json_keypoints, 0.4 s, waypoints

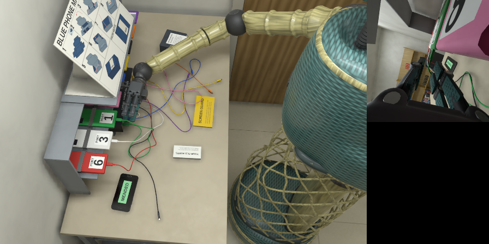R 738 274 167, -28 96 0, 1 0 -100, 24. Base. Camera 182 882 1396, 24 -47 -85, -89 -45 0
{"arm": {"points": [771.9, 158.8, 167.0, 738.2, 273.9, 189.2, 738.5, 274.1, 145.2]}, "base": [0.0, 0.0, 0.000]}

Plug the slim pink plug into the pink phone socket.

{"arm": {"points": [735.7, 113.0, 170.0, 702.0, 228.1, 192.2, 702.3, 228.3, 148.2]}}
